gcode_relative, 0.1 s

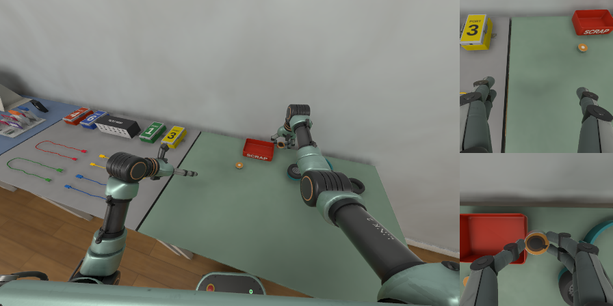R 724 -236 888, 24 0 -97, -17 -98 -4, 31, tips 0 -25 144, 12 23 146, -12 23 146. L 501 232 951, 58 -21 -78, -35 -94 0, 126, tips 0 75 145, 12 -74 147, -12 -74 147. Base. Camera 132 5 1461, 67 3 -74, 5 -100 0

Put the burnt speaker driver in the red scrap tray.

T1 G91 G1 X0.0 Y0.0 Z0.0 A0.0 B0.0 C0.0 S15.6
M100 (base) -2.7 -2.4 2.1
